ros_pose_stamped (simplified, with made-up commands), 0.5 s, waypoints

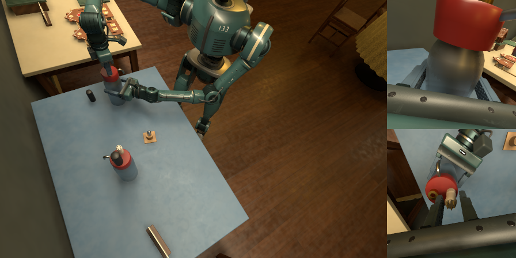R 490 -277 1114, 0 0 -100, 50 87 0, 30. L 479 -305 984, 25 -96 -8, -97 -25 -1, 79. Base. Camera 879 255 1768, -47 -11 -88, -49 86 15
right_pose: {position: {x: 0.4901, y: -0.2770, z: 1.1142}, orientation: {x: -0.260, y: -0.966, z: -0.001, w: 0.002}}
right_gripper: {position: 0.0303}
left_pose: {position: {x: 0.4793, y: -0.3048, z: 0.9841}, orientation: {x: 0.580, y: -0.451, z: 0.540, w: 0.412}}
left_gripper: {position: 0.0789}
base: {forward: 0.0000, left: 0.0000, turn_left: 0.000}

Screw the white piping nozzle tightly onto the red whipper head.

right_pose: {position: {x: 0.4897, y: -0.2774, z: 1.1144}, orientation: {x: 0.298, y: -0.954, z: 0.000, w: 0.000}}
left_pose: {position: {x: 0.4788, y: -0.3051, z: 0.9837}, orientation: {x: 0.580, y: -0.452, z: 0.539, w: 0.411}}
left_gripper: {position: 0.0678}
base: {forward: 0.0001, left: 0.0001, turn_left: 0.000}
